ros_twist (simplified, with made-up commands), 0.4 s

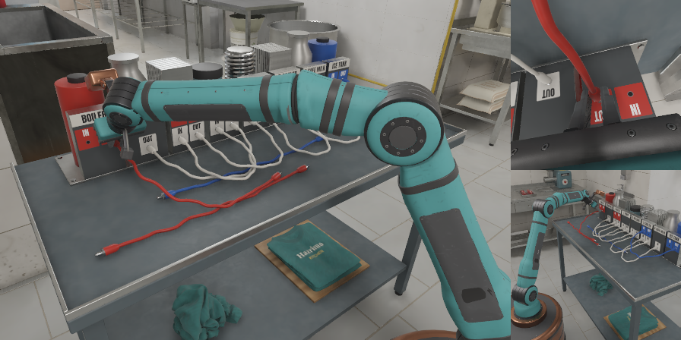R 649 787 122, 65 28 -71, -39 92 0, 16. Camera -301 641 568, 84 -21 -51, -23 -97 2

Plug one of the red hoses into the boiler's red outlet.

twist: {linear: {x: 0.011, y: 0.002, z: 0.001}, angular: {x: 0.00, y: 0.00, z: 0.00}}
gripper: {position: 0.000}
